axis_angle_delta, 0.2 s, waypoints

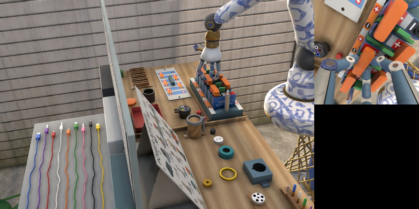R 433 -142 130, 2 1 -100, -100 -3 -2, 24, tips 0 -26 147, 13 9 146, -17 9 146. Base. Camera 858 1107 838, -12 -83 -54, -98 17 -5

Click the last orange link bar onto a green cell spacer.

position: 0.0 0.0 -0.5; gripper: 0.9; thumb: 0.0 0.4 -0.1; index: -0.3 -0.5 -0.2; middle: 0.0 -0.1 0.0
base: 0.0 0.0 0.0
